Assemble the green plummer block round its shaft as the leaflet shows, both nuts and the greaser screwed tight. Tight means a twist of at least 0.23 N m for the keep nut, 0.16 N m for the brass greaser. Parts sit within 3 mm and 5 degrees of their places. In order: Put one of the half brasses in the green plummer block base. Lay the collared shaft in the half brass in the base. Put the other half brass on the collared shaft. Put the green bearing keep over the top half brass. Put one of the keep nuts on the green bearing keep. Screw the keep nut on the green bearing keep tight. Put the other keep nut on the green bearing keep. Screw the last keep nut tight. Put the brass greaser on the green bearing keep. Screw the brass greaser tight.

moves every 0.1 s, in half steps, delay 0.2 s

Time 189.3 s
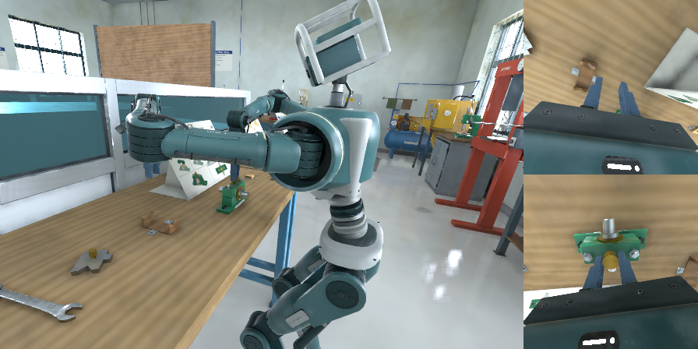C518 R478578468500600500469500405026e514506532 L414567440500600500517500599030e444525372

R500502500498616499500
R500502500497616501500e505476491
R500502500497614501500
R500502500497614501500
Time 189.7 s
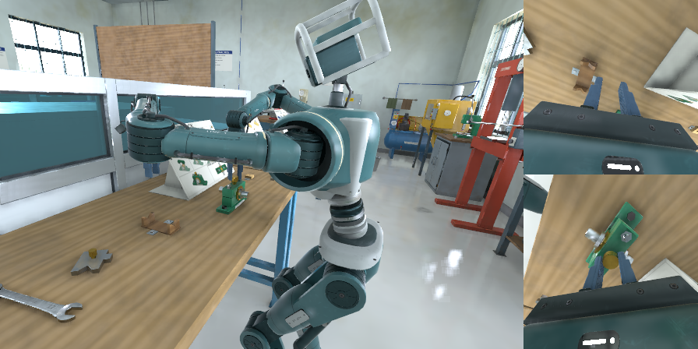C518 R478578468500600501408501462026e515501530 L414567440500600500517500599030e444525372

R502502501497616501500e509470486
R502502501499616502500
R502502501500614500500
R502502501500614500500
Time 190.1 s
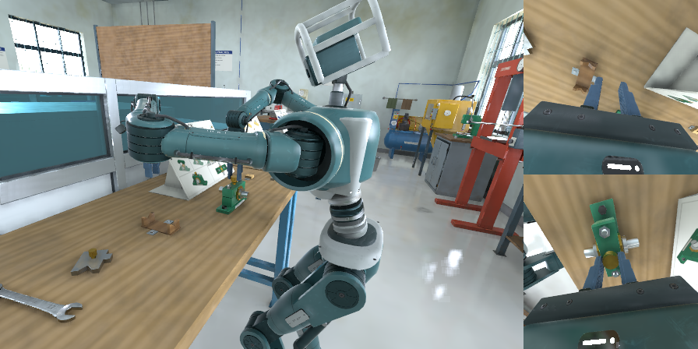C518 R478578468500600499411501546026e516496527 L414567440500600500517500599030e444525372

R502502501500616500500e507464473
R503502499500616500500
R503502499500614500500
R503502499498614499500e509466465
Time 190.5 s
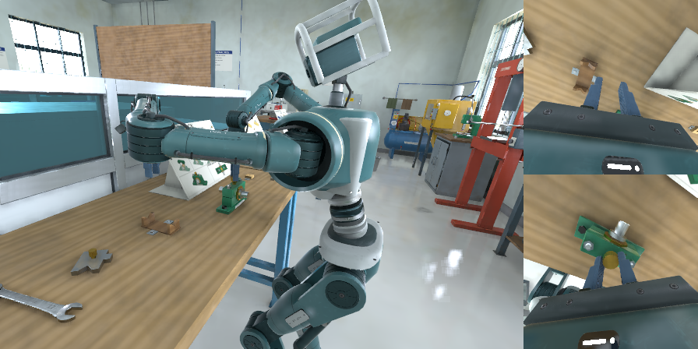C518 R478578468500600500478500598026e517489522 L414567440500600500517500599030e444525372

R503502499498616499500
R503502499498616499500
R503502497498614499500
R503502497498614499500
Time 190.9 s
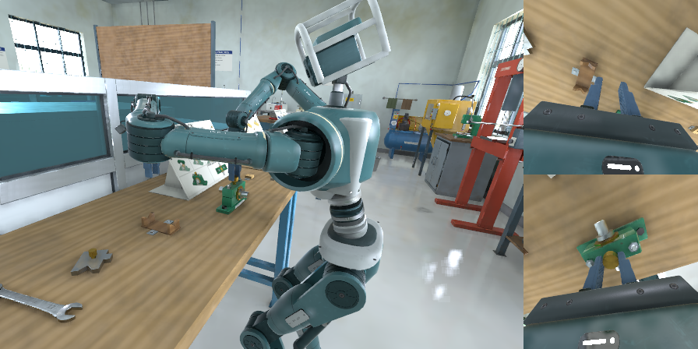C518 R478578468500600501561500579026e519481515 L414567440500600500517500599030e444525372

R503502497498616499500
R503502497497616501500
R503502497497614501500
R503502497497602501500
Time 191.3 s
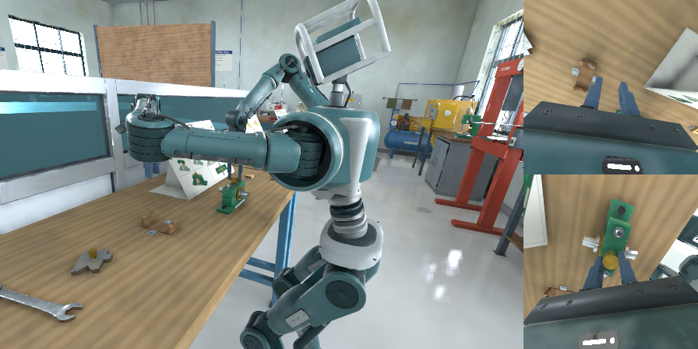C518 R478578468500600501600500505026e521475505 L414567440500600500517500599030e444525372

R501502496500578500500
R501502496500550500500
hold
R501502496500504500500
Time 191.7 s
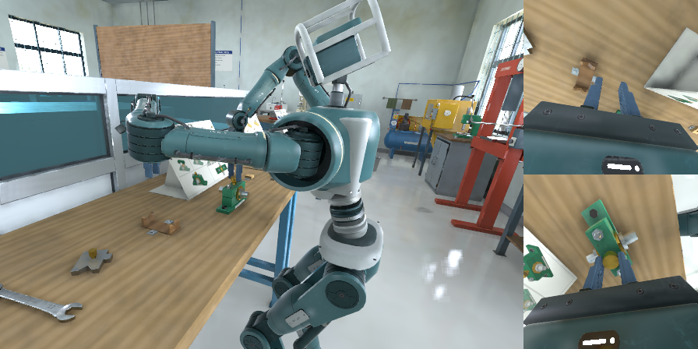C518 R478578468500600500576500435026e524470495 L414567440500600500517500599030e444525372

hold
hold
R501502496500498500510
hold
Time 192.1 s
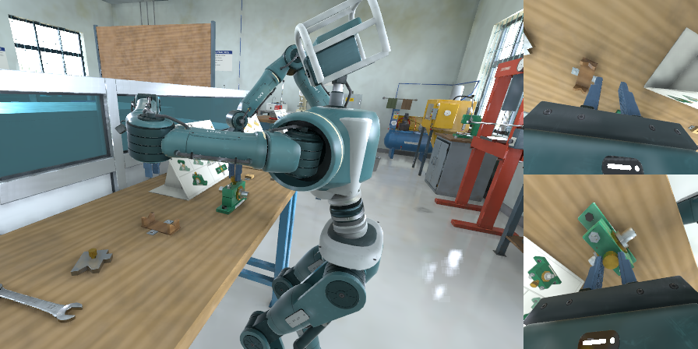C518 R478578468500600500569500428026e524470493 L414567440500600500517500599030e444525372

hold
hold
R500500500500484500500
R500500500500456500500
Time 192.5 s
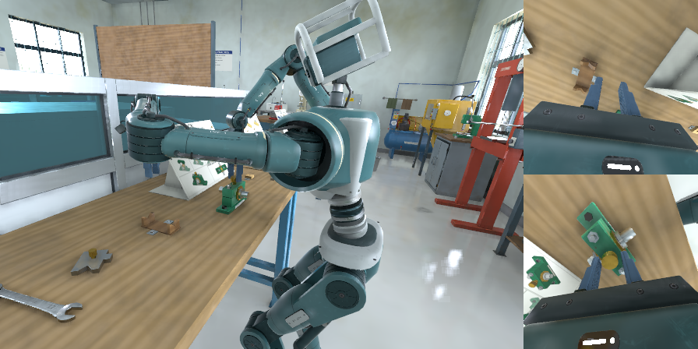C518 R478579468500600500570500428036e524470493 L414567440500600500517500599030e444525372

R500500500500428500500
R500500500500406500500
R500500500500394500500
R500500500499392502500
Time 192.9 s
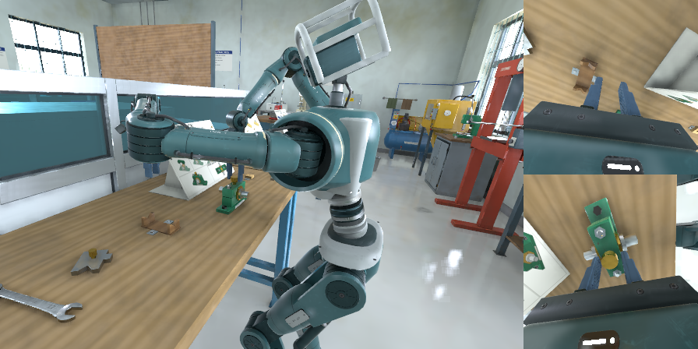C518 R478579468500600500592500461036e523471497 L414567440500600500517500599030e444525372

R499500502499392502500
R500500500502394501500
R500500500502392501500
R500500500500392500500
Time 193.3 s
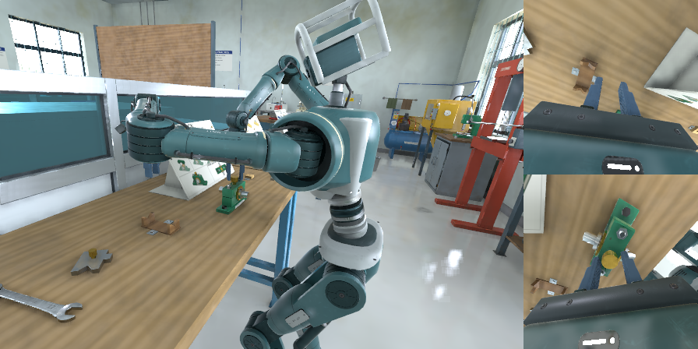C518 R478579468500600499595500532036e521476509 L414567440500600500517500599030e444525372

R500500500500392500500
R498500499502392501500
R500500500502392501500
R500500500500392500500
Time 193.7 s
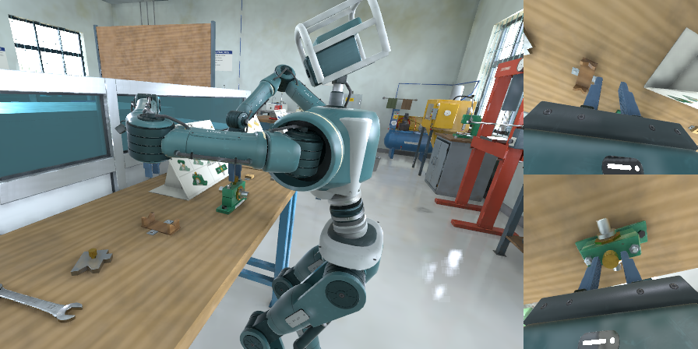C518 R478579468500600500542500591036e519484518 L414567440500600500517500599030e444525372

R500500500500404500500e494526519
R500502500500426500500
R500500500500454500464
R500500500500480500500
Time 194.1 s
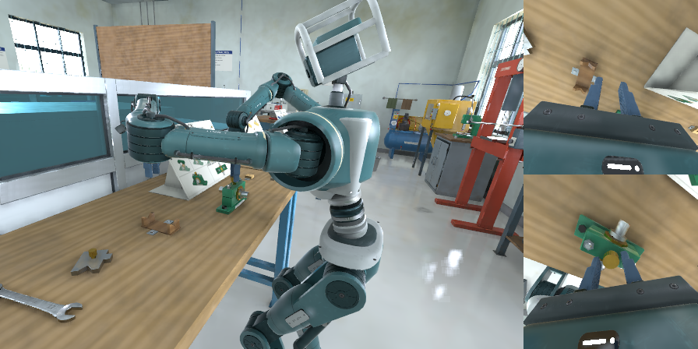C518 R478579468500600500459500591036e517490523 L414567440500600500517500599030e444525372

R500500500
hold
R500500500500518500500
R501500498500548500500
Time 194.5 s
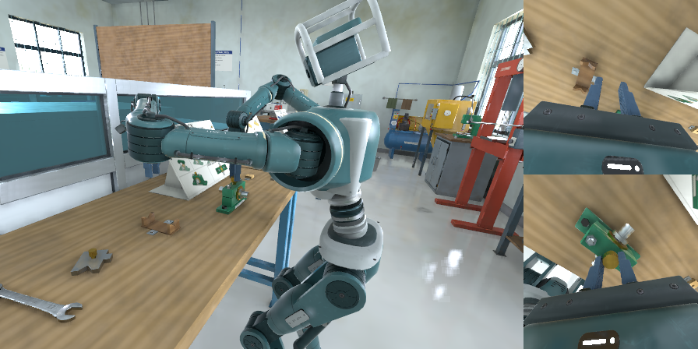C518 R478579468500600500446500584027e517492525 L414567440500600500517500599030e444525372

R501502498500578500500
R501502498498602499500e506468475
R501502498498614499500
R501502498498614499500
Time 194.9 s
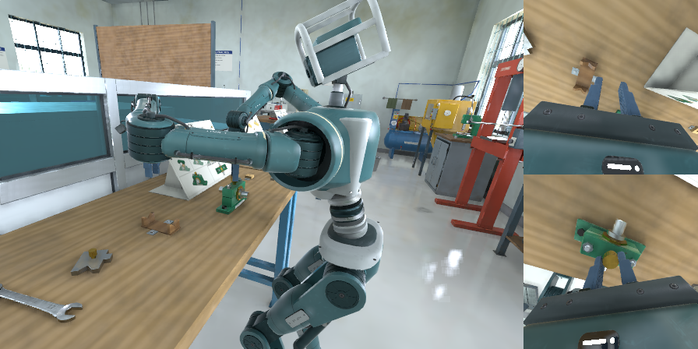C518 R478579468500600500486500599027e517490523 L414567440500600500517500599030e444525372

R501502498498616499500
R501502498498618499500
R503502499498616499500e512464456
R503502499498616499500
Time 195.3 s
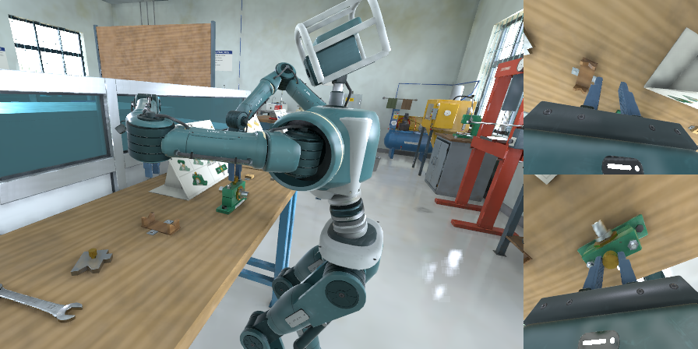C518 R478579468500600500559500581027e519482516 L414567440500600500517500599030e444525372

R503502499498616499500
R503502499498616499500
R503502499500604500500
R503502499500580500500
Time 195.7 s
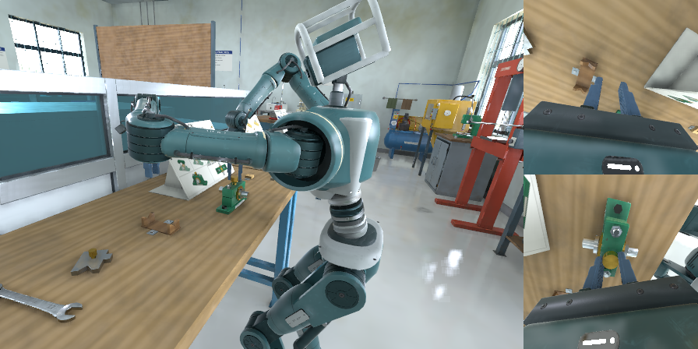C518 R478579468500600500600500495027e521475506 L414567440500600500517500599030e444525372

R503502499500552500500
R503502499500524500500
hold
hold
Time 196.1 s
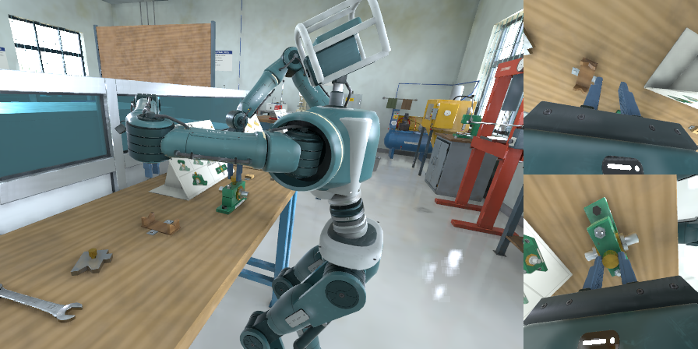C518 R478579468500600500585500447027e523471497 L414567440500600500517500599030e444525372

R504502501500502500512
hold
R500500500
hold
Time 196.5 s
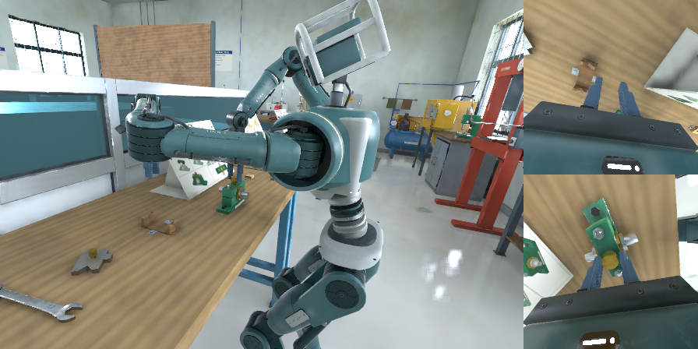C518 R478579468500600500584500446036e523471497 L414567440500600500517500599030e444525372

hold
hold
R500480500
R502458501
R503434505500498500500
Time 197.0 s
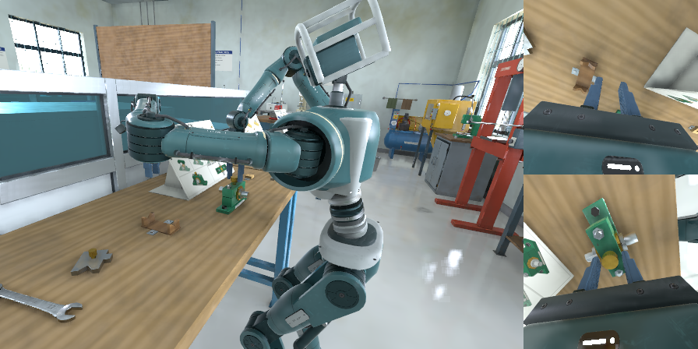C518 R478579468500600500584500446039e523471497 L414567440500600500517500599030e444525372

R502420513500496500500
R506428540500490500500
R513448565501482498500
R518474581501476498500e537510583
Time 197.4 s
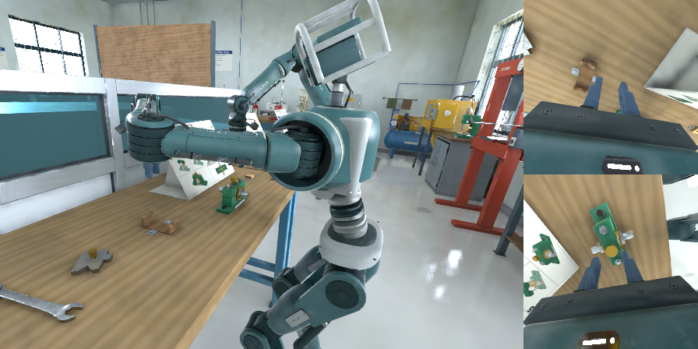C518 R478564470499600500585500448039e531466500 L414567440500600500517500599030e444525372

R517492585500476500500e532528605
R516500576500480500500e525536594
R512500561502484501500e522532570
R508502540503488499500e515524547
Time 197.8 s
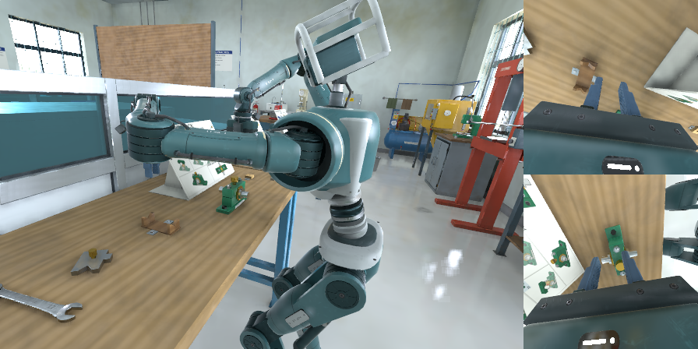C518 R482558488500600499593500463039e540468518 L414567440500600500517500599030e444525372

R505502525501492498500e507518530
R502500513500496500500e505508516
Re503502505
R500500500
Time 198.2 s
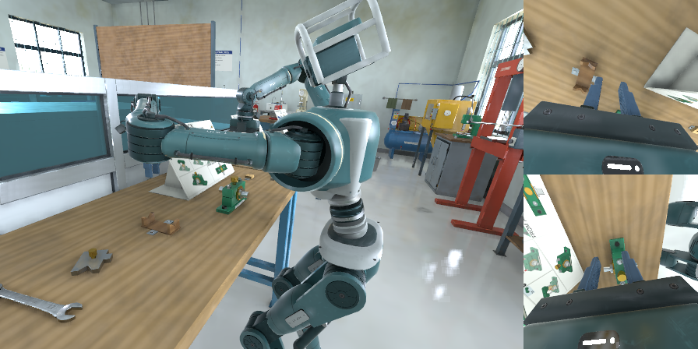C518 R483559495500600500596500470039e543473530 L414567440500600500517500599030e444525372

hold
hold
hold
hold
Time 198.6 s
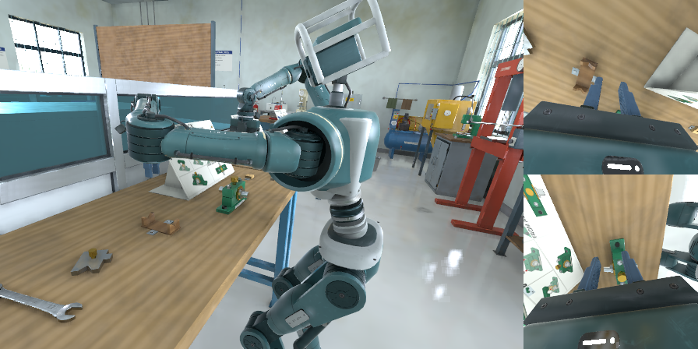C518 R484559496500600500596500471039e544474531 L414567440500600500517500599030e444525372

hold
hold
hold
hold
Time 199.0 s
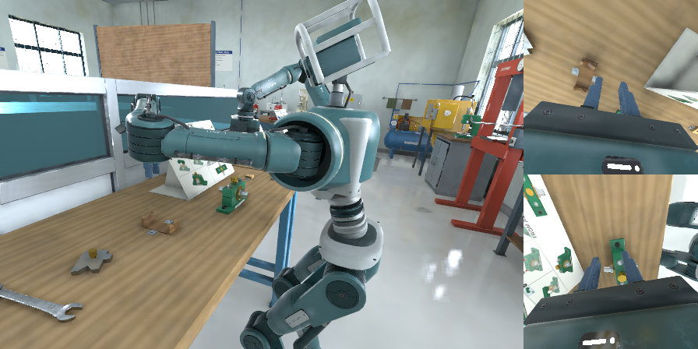C518 R484559496500600500596500471039e544473531 L414567440500600500517500599030e444525372

hold
hold
hold
hold
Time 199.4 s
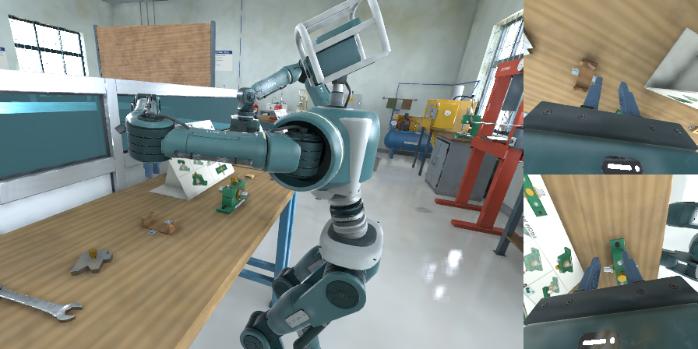C518 R484559496500600500596500471039e544473531 L414567440500600500517500599030e444525372

done
